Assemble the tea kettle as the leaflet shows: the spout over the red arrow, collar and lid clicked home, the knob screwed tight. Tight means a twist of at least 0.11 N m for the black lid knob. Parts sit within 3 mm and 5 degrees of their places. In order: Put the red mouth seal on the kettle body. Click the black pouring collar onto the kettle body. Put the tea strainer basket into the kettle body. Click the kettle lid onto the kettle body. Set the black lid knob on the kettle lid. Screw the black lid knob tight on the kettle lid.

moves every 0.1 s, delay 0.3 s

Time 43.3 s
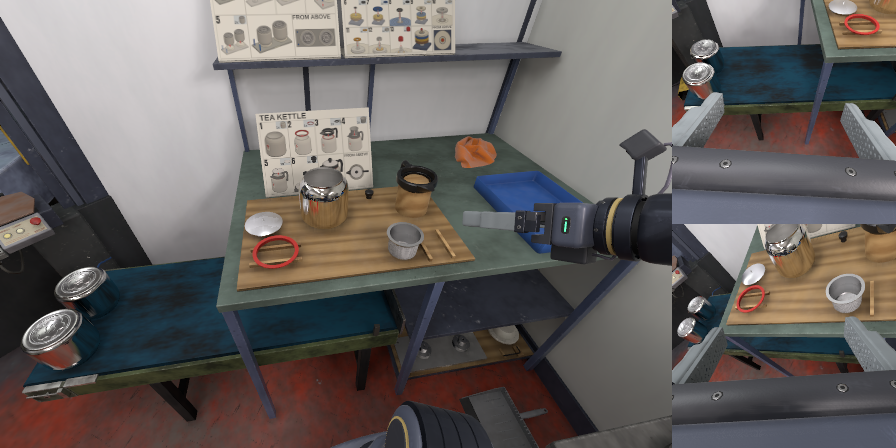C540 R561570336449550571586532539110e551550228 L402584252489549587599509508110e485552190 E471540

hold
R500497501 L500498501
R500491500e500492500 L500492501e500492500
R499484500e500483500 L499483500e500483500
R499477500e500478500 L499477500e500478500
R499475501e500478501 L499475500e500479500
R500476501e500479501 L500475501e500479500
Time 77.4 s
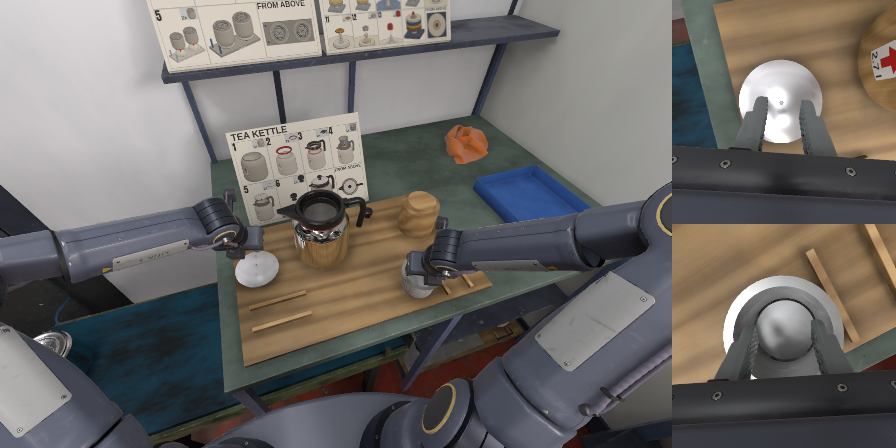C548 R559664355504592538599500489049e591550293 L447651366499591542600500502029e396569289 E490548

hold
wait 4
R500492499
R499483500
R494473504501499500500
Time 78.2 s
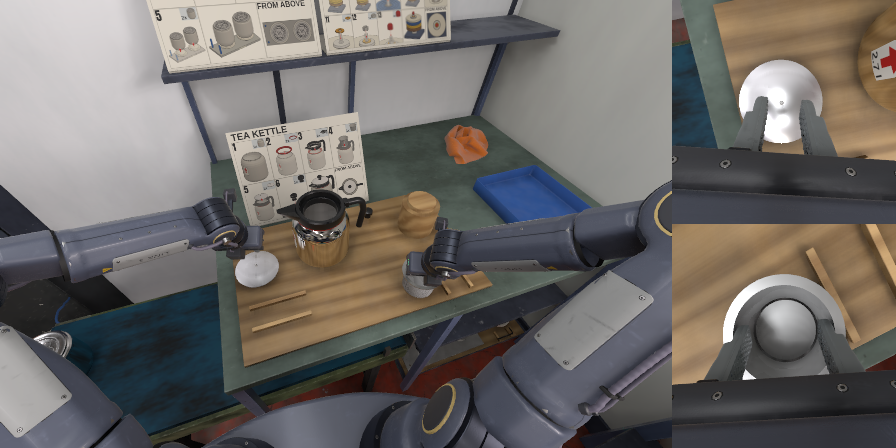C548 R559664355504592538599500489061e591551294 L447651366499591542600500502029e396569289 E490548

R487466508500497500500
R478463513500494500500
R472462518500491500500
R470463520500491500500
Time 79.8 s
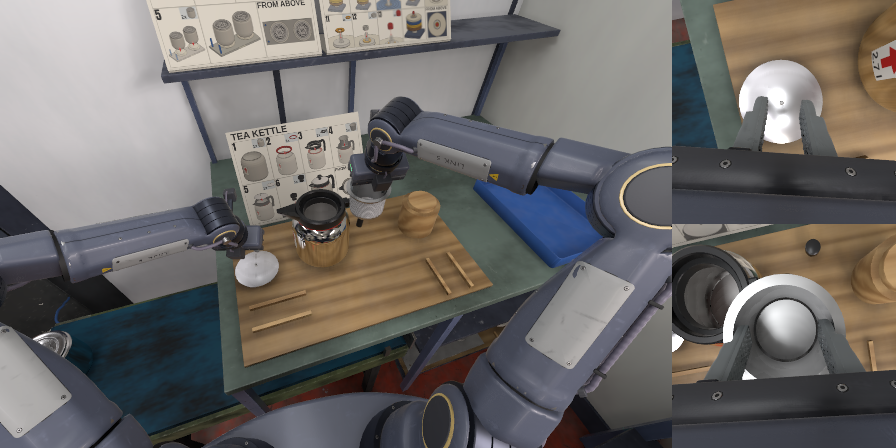C548 R520613381491592538598500521061e582551304 L447651366499591542600500502029e396569289 E490548

hold
hold
hold
hold
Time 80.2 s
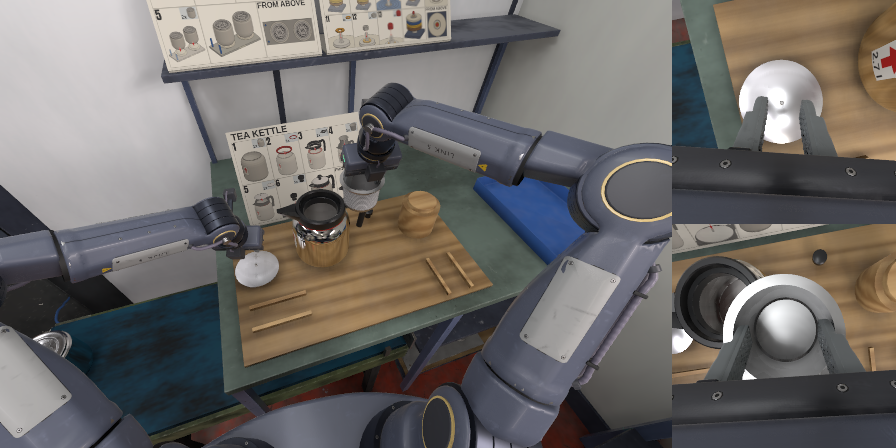C548 R518611383491592537597500523061e580552307 L447651366499591542600500502029e396569289 E490548

R490499501
R478498503
R465499506
R456500507
R455504507
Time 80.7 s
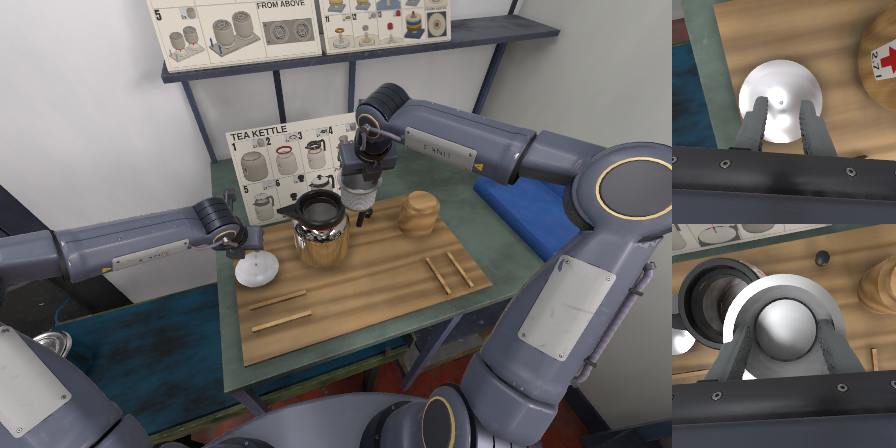C548 R515611383491592537597500524061e579553308 L447651366499591542600500502029e396569289 E490548

R461508505
R477512503
R492514500
R499515499
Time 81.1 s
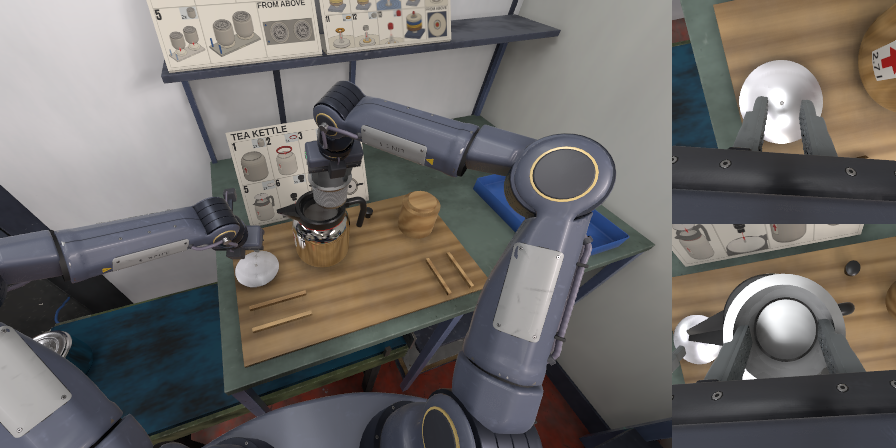C548 R497612387491592537597500523061e568556318 L447651366499591542600500502029e396569289 E490548

R500516499
R501521499
R501527499
R501531499
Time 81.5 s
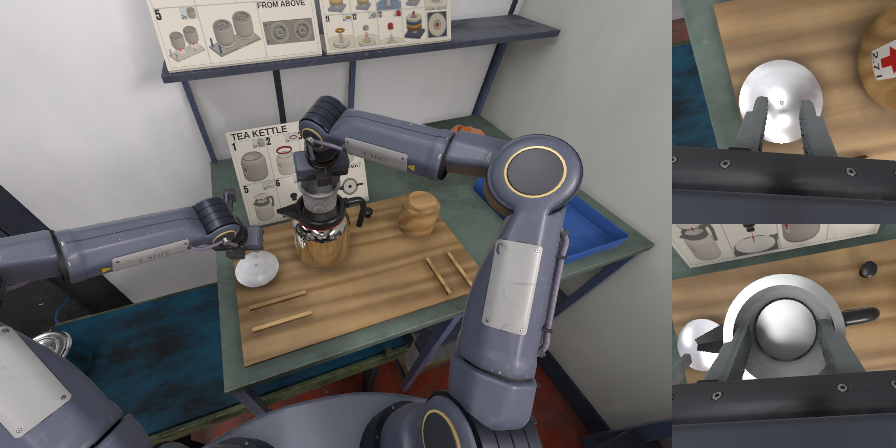C548 R493619387491592537597500523061e563559322 L447651366499591542600500502029e396569289 E490548

R501531499
R501525499
R500517499
R500512498
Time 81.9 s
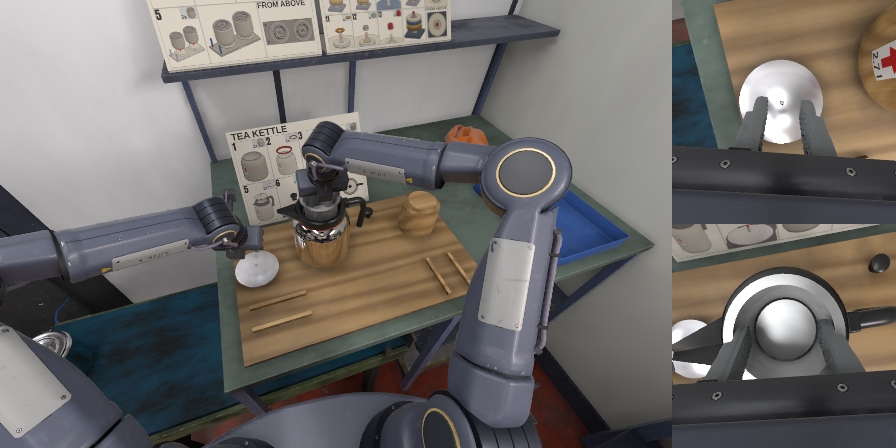C548 R493631388491592538597500523061e564562324 L447651366499591542600500502029e396569289 E490548

R501510498
R501505499
hold
hold
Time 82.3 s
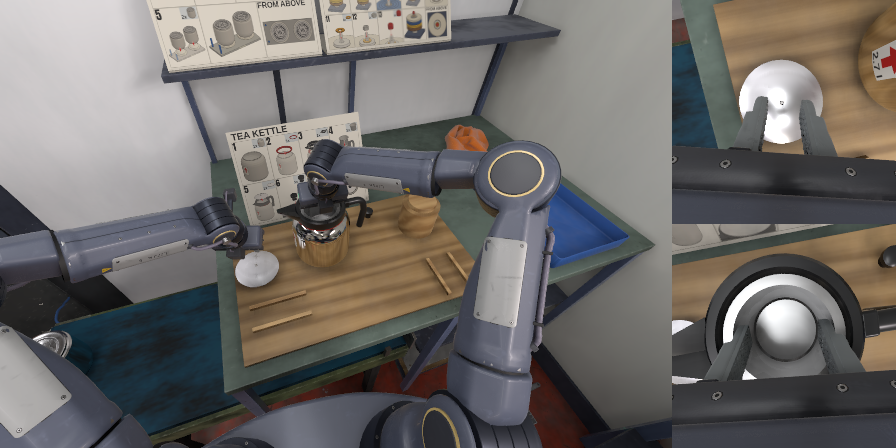C548 R493639387491592537597500524061e563564327 L447651366499591542600500502029e396569289 E490548

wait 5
R501499499500500500490
hold
hold
R500499499
hold
hold
hold
hold
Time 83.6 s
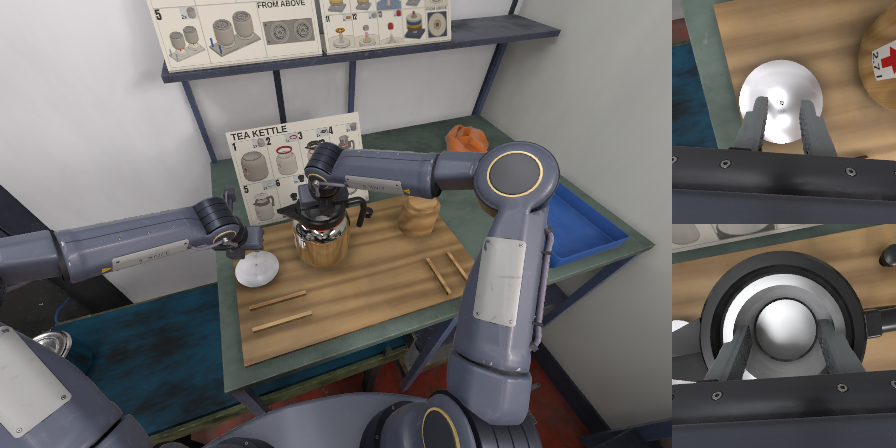C548 R493640387491592537597500524061e563565327 L447651366499591542600500502029e396569289 E490548

R501496499 L500502499
R501489499 L500509501
R502479500501499500500 L500518502
R504469503501496500497 L500526503
